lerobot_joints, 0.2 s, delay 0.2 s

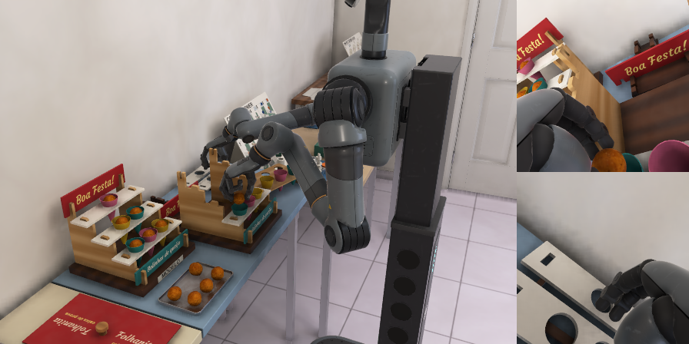R joints 33 41 -49 83 26 -51 47, 663 -211 57, 0 1 -100, 100 4 0, 57, tips 16 10 124, 27 84 125, 6 84 125, -13 40 66. L joints -14 13 -45 133 -35 -94 56, 384 119 151, 1 1 -100, -93 -38 -2, 28, tips 17 -25 124, 26 -69 125, 6 -69 125, -13 -41 59. Torso joints 742. Base. Camera -256 1287 837, 40 -81 -42, -90 -44 -1
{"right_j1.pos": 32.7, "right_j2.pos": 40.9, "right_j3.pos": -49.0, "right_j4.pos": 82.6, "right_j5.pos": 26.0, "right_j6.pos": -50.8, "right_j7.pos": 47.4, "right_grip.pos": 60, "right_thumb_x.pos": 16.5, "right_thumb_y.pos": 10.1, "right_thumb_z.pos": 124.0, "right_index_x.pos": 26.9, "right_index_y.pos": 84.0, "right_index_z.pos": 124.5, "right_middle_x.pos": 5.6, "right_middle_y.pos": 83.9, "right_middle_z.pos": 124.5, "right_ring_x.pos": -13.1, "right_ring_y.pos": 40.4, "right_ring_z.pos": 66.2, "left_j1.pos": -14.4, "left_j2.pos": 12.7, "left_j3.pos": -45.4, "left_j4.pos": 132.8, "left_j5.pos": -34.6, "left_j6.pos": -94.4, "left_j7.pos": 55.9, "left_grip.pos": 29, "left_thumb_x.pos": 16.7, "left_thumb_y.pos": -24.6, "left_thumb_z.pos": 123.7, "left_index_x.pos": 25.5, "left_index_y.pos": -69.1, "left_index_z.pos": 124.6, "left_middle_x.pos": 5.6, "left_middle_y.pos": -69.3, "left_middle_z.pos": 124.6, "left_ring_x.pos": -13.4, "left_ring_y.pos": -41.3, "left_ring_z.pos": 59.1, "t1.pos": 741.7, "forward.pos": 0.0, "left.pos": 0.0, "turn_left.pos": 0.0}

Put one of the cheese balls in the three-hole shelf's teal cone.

{"right_j1.pos": 32.7, "right_j2.pos": 41.0, "right_j3.pos": -49.0, "right_j4.pos": 82.6, "right_j5.pos": 26.0, "right_j6.pos": -50.8, "right_j7.pos": 47.4, "right_grip.pos": 60, "right_thumb_x.pos": 16.6, "right_thumb_y.pos": 10.2, "right_thumb_z.pos": 123.9, "right_index_x.pos": 26.6, "right_index_y.pos": 83.3, "right_index_z.pos": 124.5, "right_middle_x.pos": 5.6, "right_middle_y.pos": 83.2, "right_middle_z.pos": 124.6, "right_ring_x.pos": -13.2, "right_ring_y.pos": 40.4, "right_ring_z.pos": 65.6, "left_j1.pos": -16.6, "left_j2.pos": 14.3, "left_j3.pos": -46.0, "left_j4.pos": 130.3, "left_j5.pos": -35.8, "left_j6.pos": -89.4, "left_j7.pos": 59.0, "left_grip.pos": 14, "left_thumb_x.pos": 17.6, "left_thumb_y.pos": -31.0, "left_thumb_z.pos": 122.7, "left_index_x.pos": 25.6, "left_index_y.pos": -65.0, "left_index_z.pos": 123.8, "left_middle_x.pos": 5.6, "left_middle_y.pos": -66.4, "left_middle_z.pos": 123.4, "left_ring_x.pos": -13.2, "left_ring_y.pos": -41.4, "left_ring_z.pos": 59.1, "t1.pos": 741.7, "forward.pos": 0.0, "left.pos": 0.0, "turn_left.pos": 0.0}
